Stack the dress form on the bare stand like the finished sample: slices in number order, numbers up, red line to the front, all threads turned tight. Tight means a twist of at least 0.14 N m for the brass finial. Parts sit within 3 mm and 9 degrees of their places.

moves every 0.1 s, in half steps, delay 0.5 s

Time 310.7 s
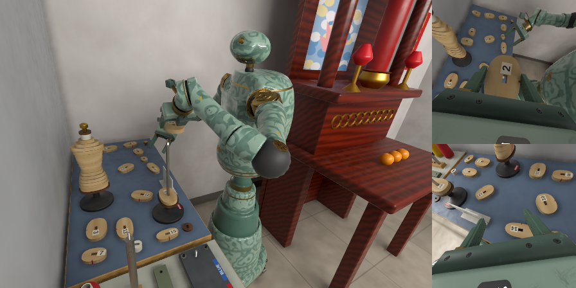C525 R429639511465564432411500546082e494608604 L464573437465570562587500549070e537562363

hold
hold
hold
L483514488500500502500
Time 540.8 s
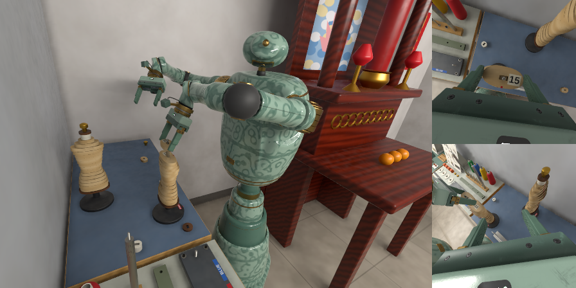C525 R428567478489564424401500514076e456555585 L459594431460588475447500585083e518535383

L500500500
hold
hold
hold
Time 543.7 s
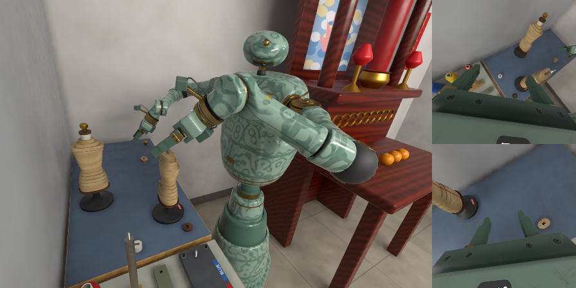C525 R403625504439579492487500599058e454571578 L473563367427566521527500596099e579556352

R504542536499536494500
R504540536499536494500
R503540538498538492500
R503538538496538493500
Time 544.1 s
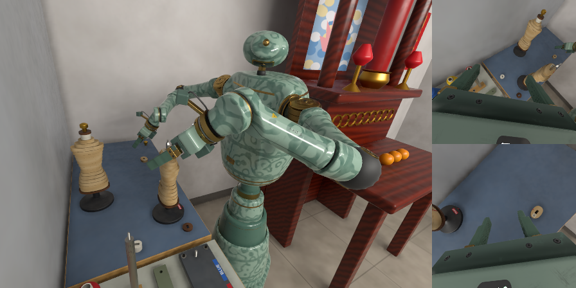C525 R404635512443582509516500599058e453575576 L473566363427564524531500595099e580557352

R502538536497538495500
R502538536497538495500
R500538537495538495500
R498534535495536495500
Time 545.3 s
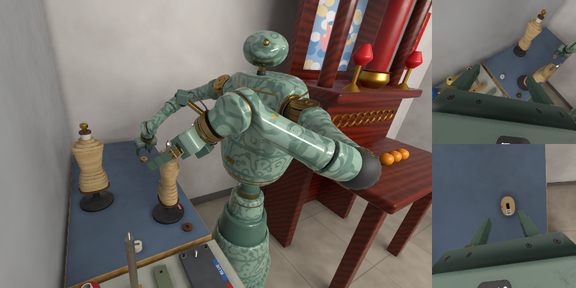C525 R404657533472589536578500562058e453581571 L473566363427564523530500595099e580557352

hold
R497520515500502500500
R493544530500504500500
R490556535500504500500
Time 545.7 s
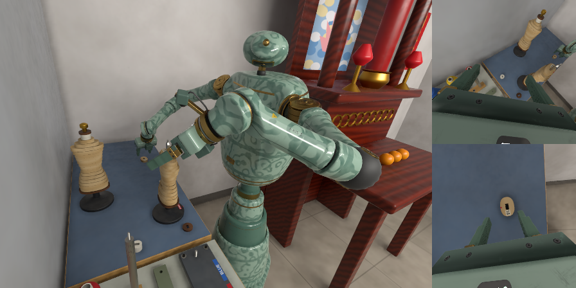C525 R404657533472589536579500562058e453581572 L473566363427564524531500595099e580557352

R487552532500504502500
R489542525
R491528516
R496514509
hold
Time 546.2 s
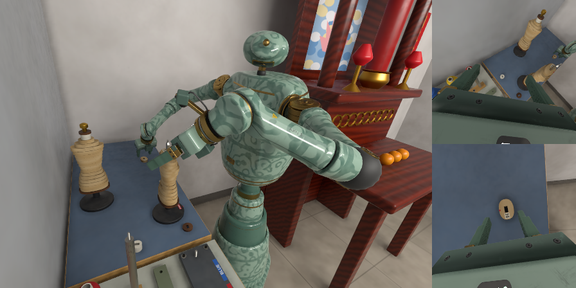C525 R403664537473589536580499560058e454584571 L473566363427564524531500595099e580557352

hold
R502498500498500500477
hold
R500498500500500500500
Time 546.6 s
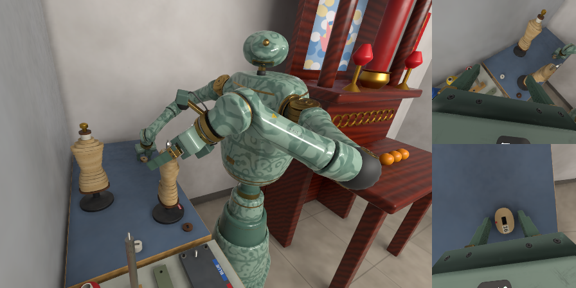C525 R401672542473589537581500559058e455586570 L473566363427564523530500595099e580557352

hold
hold
R500500500500500500496
hold
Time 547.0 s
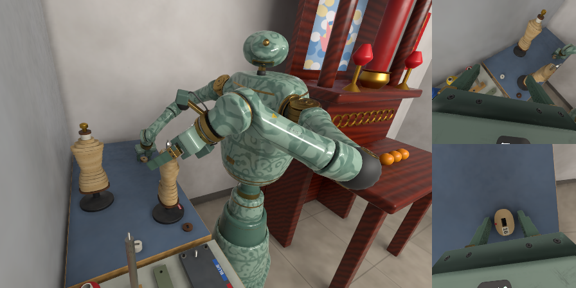C525 R401672542473589536581500559038e455586571 L473566363427564524531500595099e580557352

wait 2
R501466498500496500500
R502432491500488500500
R504420483500474500500
R507424470500464500500
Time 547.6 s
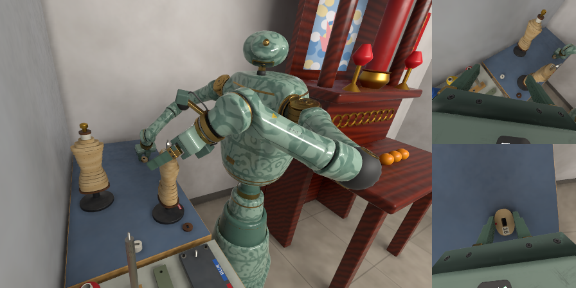C525 R401672542473589537581500559038e455586570 L473566363427564524531500595099e580557352

R511426458500460500500e499460521
R513430452501458498500
R516432445500456498500
R517434443500456500500
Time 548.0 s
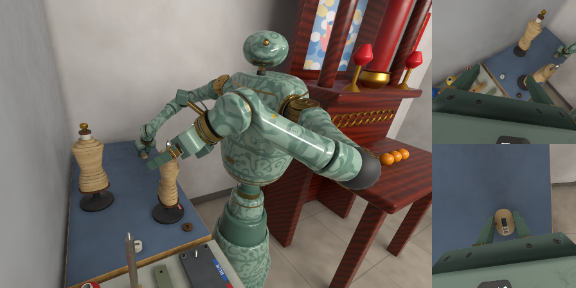C525 R401661539469589533574500567038e455581575 L473566364427564524531500595099e580557352

R519434440500458500500
R519438438500458498500
R520438436500456498500
R522440435500458500500
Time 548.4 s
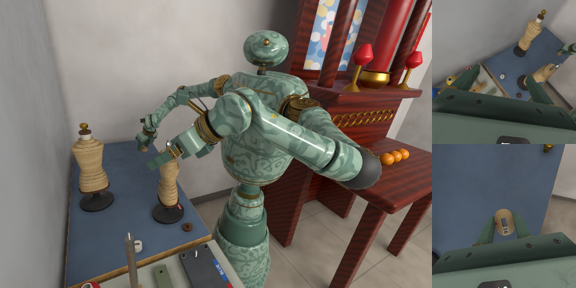C525 R404646529461589522550500587038e455573579 L473566363427564524531500595099e580557352

R524442437500458500500
R524442435500458500500
R524446435500458500500
R526446434500458498500
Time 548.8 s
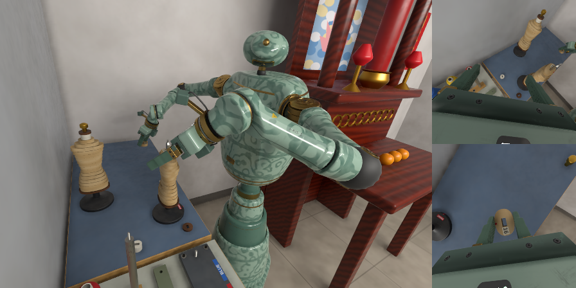C525 R408632515456589508519500598038e454570579 L473566363427564524531500595099e580557352

R526448436498458499500
R526448436498456500500
R527452438500458500500
R528452436500458500500
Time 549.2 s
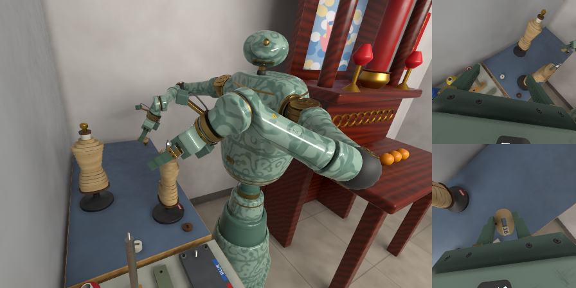C525 R413619501455589494487500599038e452569576 L473566363427564523530500595099e580557352

R530454436500458500500
R531456437500458498500
R531458439500456498500
R530460442498456500500
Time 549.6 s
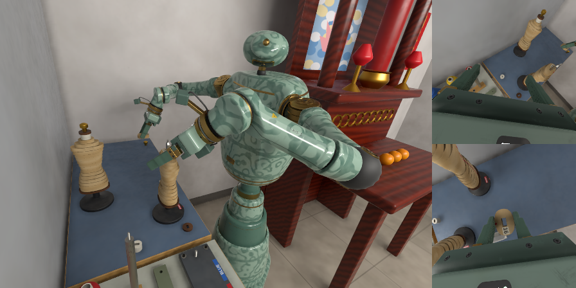C525 R419608488460589480456500590038e448568570 L473566364427564523530500595099e580557352

R532462441498458500500
R532464443500458500500
R534466443500458500500
R534468443498458500500
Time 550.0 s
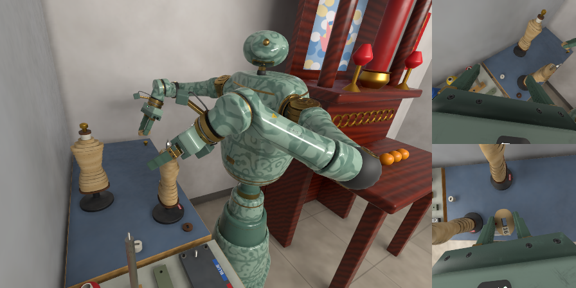C525 R425599474468590469430500571038e443567561 L473566363427564523530500595099e580557352

R534470445498458500500
R535472447500458498500
R535474447500456500500
R533478449500456500500
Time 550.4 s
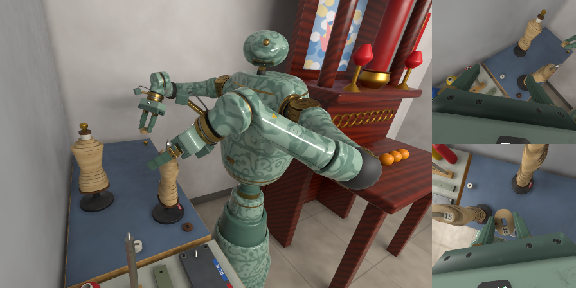C525 R432591461480589460411500545038e440566551 L473566363427564523530500595099e580557352

R536480451498458500500
R536482451498460500500
R536484451500458500500
R536484453500458500500
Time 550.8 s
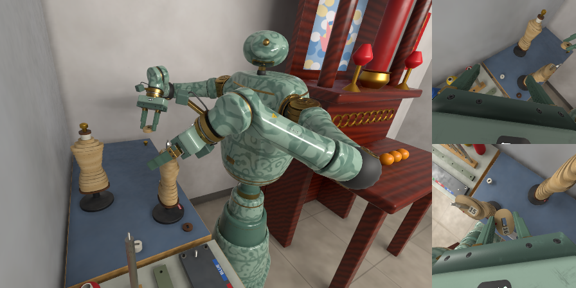C525 R439585449494589456401500514038e437565540 L473566363427564523530500595099e580557352

R536486453498458500500
R535488455498460500500
R530490462500466500500e512502444
R522492472500474500500e510502457
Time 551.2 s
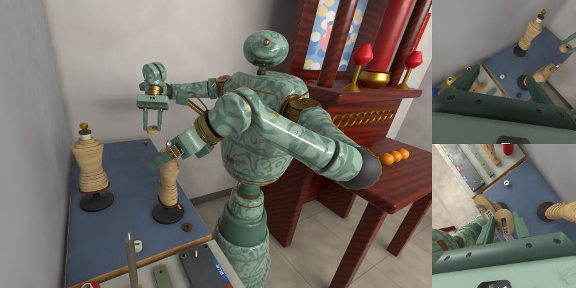C525 R447581438508589456402500482038e437564527 L473566364427564523530500595099e580557352

R513496485500486500500
R505498495
hold
R500498502
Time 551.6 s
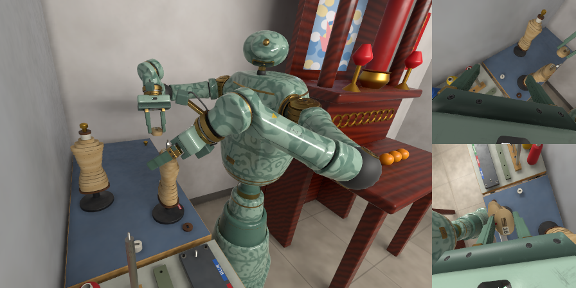C525 R454579428521589460411500454038e439563515 L473566363427564523530500595099e580557352

hold
hold
hold
hold
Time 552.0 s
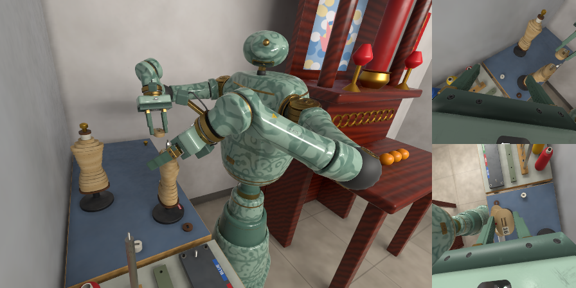C525 R456578426523589461414500449038e440563511 L473566364427564523531500595099e580557352

R522504513498500499500
R541510525
R536518524
R522526515
R510530506
R502532501
R500532500
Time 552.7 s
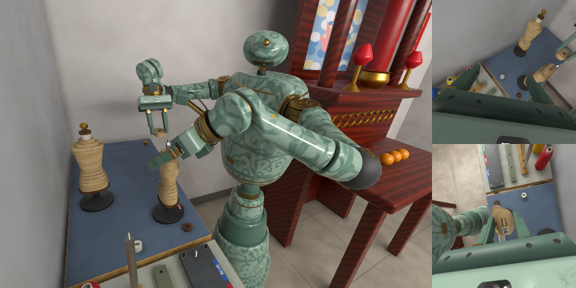C525 R458579428523589460414500449038e439565514 L473566363427564524531500595099e580557352

R502534501
R500540502
R500546500
R500540500e512538506
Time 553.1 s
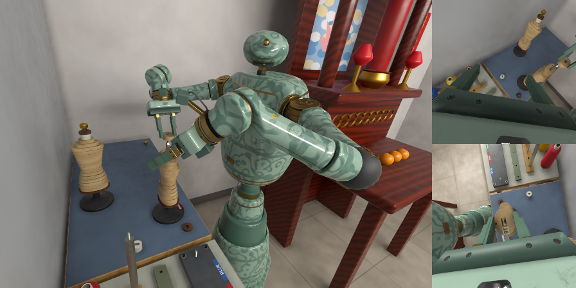C525 R463585431524589460414500449038e440569516 L473566363427564524531500595099e580557352

R502530501498500500516e509530504
R502516501
hold
hold
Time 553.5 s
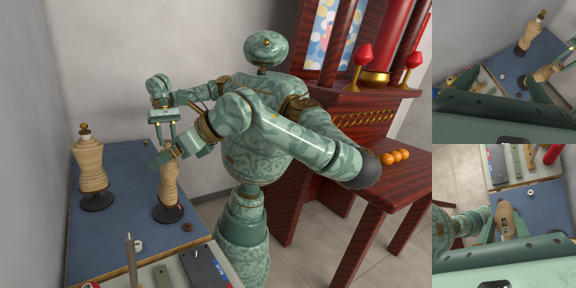C525 R463593431524589460414500449038e441576518 L473566363427564524531500595099e580557352

hold
hold
R488480519 L503528520499492494460
R475462541 L505558538495486489460
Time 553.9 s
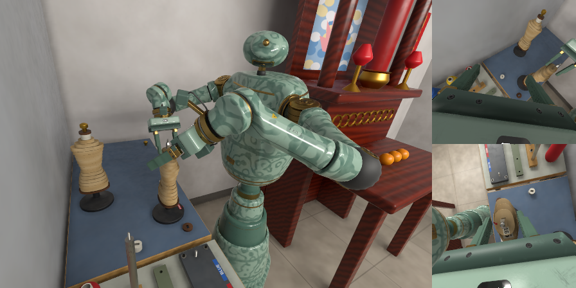C525 R463599431524588460414500449054e442580519 L473566363427564524531500595099e580557352

R464452558498504499500 L505580550494482485460
R455456562495510497500 L502590553494480485486
R441478555490518494500 L497600550496482484500
R433504546486526493500e511528573 L492602545496484484500
R427522539484530493500 L487604540497486486500
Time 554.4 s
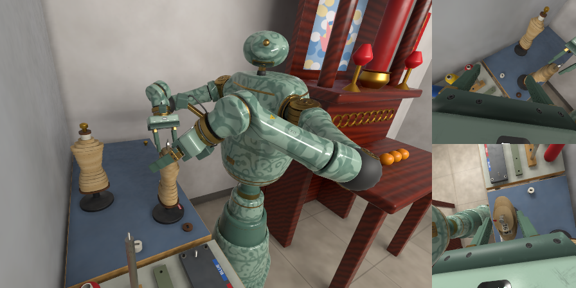C525 R460595435523588460414499449054e441577522 L474572367428567519525500597066e581558352

R425530538484530493500 L482604537499488486500
R422532536485532495500 L477606534499488488500
R422532536483532496500 L473606527499490488500
R425530538483530498500 L470606523499490488500
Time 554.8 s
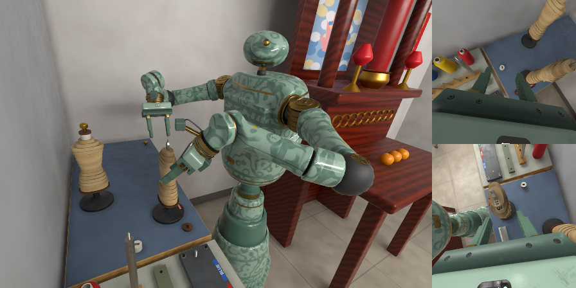C525 R448590446521584451408499460054e440577538 L473593378435576507512501599052e576564352

R423526540483530498500 L467604518500488490500
R423524540484532500500e531528544 L461604511500486490500
R427522539484530500500 L459604508502484489500
R440518532486524501500 L453600501502482491500
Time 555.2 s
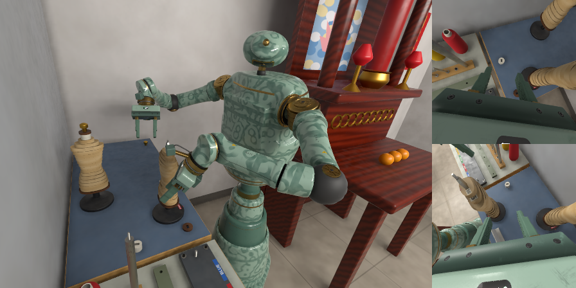C525 R431597454511577437402500483054e446584552 L468616384442581501504501600052e566574356

R456512523488518503500 L454596494502480491500
R478506511494510501500 L461576491502482491500
R493500504 L469556491501486494500
L482528494500492498500
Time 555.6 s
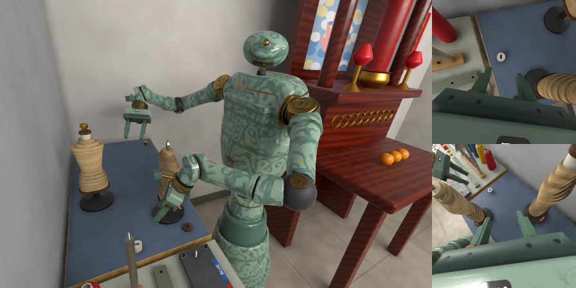C525 R415602463497568427400500505054e452589562 L459639387449586496494501600052e554585363

L495508497500496500500
hold
hold
L500498498
